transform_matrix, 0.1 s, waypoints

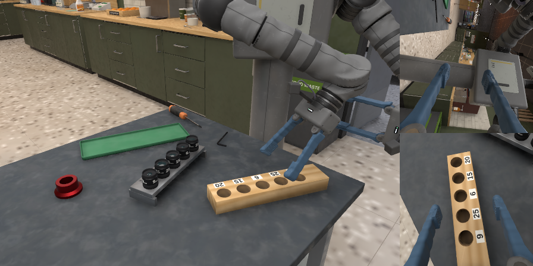R 536 -43 888, 24 -57 -79, -93 -38 0, 100. L 382 139 960, -66 -75 0, 0 0 100, 64. Camera 1164 -168 1281, -89 -9 -46, -10 100 -1
right matrix: 0.298 -0.925 0.236 0.536 -0.730 -0.380 -0.568 -0.043 0.615 -0.003 -0.789 0.888; gripper: 0.100
left matrix: 0.752 -0.002 -0.659 0.382 -0.659 0.001 -0.752 0.139 0.002 1.000 0.000 0.960; gripper: 0.064

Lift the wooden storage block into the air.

right matrix: 0.298 -0.925 0.236 0.541 -0.730 -0.381 -0.567 -0.049 0.614 -0.003 -0.789 0.875
left matrix: 0.752 -0.002 -0.659 0.382 -0.659 0.001 -0.752 0.139 0.003 1.000 -0.001 0.960
